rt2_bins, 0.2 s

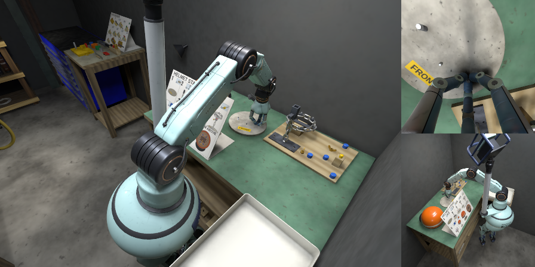R 367 522 35, 5 9 -100, 100 7 5, 5, tips 0 -10 148, 9 5 148, -9 5 148. Base. Camera 144 -386 738, -7 75 -66, 100 9 -1

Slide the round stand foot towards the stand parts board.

0 128 128 128 128 128 128 255 128 139 121 113 119 116 142 120 116 128 128 128
